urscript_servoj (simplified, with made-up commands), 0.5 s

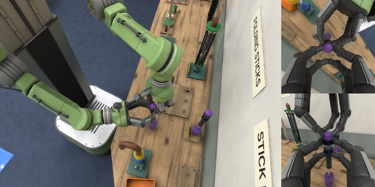R joints -1 -32 33 71 121 -45 -14, 513 -43 177, 79 61 -4, 61 -80 0, 21, tips 18 -18 146, 18 19 146, -18 14 144, -18 -13 144. L joints -27 6 69 26 44 -126 42, 526 -24 217, 0 1 -100, -87 49 0, 16, tips 19 16 145, 18 -16 146, -18 -5 141, -18 5 141. Torso joints 778. Base. Camera 633 -322 832, -26 43 -87, 88 48 -2
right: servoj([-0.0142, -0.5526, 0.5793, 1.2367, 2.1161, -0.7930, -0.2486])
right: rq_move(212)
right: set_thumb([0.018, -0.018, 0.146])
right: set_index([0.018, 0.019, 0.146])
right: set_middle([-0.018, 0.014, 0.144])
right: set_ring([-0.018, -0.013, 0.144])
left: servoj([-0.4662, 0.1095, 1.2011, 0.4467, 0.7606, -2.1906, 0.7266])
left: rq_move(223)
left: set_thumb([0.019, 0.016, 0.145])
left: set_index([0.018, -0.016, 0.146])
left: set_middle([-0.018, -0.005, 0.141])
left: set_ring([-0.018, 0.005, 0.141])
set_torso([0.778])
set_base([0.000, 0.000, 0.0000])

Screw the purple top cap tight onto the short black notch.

right: servoj([-0.0145, -0.5520, 0.5784, 1.2360, 2.1167, -0.7929, -0.2498])
right: rq_move(242)
right: set_thumb([0.018, 0.005, 0.135])
right: set_index([0.018, -0.015, 0.128])
right: set_middle([-0.018, -0.011, 0.131])
right: set_ring([-0.018, 0.011, 0.131])
left: servoj([-0.4804, 0.2178, 1.0246, 0.5480, 0.8027, -2.2484, -0.2186])
left: rq_move(252)
left: set_thumb([0.019, -0.006, 0.136])
left: set_index([0.018, 0.016, 0.130])
left: set_middle([-0.018, 0.016, 0.131])
left: set_ring([-0.018, -0.014, 0.131])
